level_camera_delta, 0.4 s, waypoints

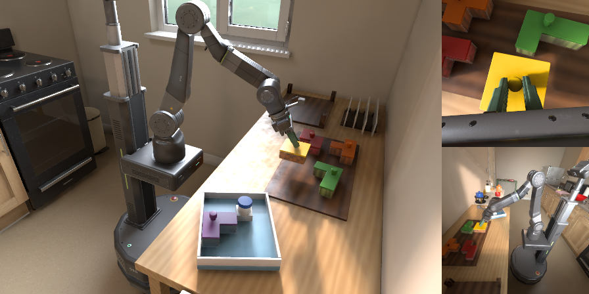R 298 568 973, 54 84 -8, -15 0 -99, 21. Base. Camera 1487, 1 52 85, 100 -3 0

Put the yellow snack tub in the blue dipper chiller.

R440460440500529499479 B500500500
